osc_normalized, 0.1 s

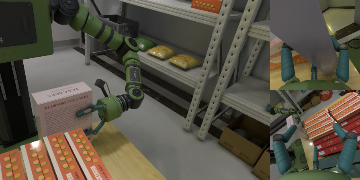R 515 -229 854, 27 84 -47, 96 -22 16, 102. L 396 69 641, -9 -99 -6, -100 9 -1, 84. Camera 834 -163 1054, -58 64 -51, 69 72 12

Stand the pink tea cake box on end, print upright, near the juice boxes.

[0.000, 0.000, 0.000, 0.000, 0.000, 0.000, -1.00, 0.000, 0.000, 0.000, 0.000, 0.000, 0.000, -0.61]
